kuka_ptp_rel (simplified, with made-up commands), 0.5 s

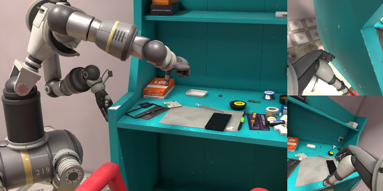R joints 84 120 -75 88 -5 54 113, 474 -587 960, 22 40 -89, 96 9 28, 52, tips 12 -4 105, 12 84 105, 5 36 62, -8 34 55, -18 33 50. L joints 33 -1 -68 119 0 -85 132, 355 -233 726, -15 -90 -41, -48 -30 83, 81, tips 13 10 103, 18 -89 104, 3 -89 105, -11 -90 102, -24 -88 86. Torso joints 113. Camera -230 -1834 1407, 39 86 -34, 90 -43 -3

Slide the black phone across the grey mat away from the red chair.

R: PTP_REL {A1 0.02, A2 0.04, A3 -0.01, A4 0.05, A5 0.00, A6 -0.01, A7 0.00}
R: GRIP(58.3)
R: SET_thumb({thumb_x 0.0, thumb_y -1.7, thumb_z -0.9})
R: SET_index({index_x 0.0, index_y 1.7, index_z -1.0})
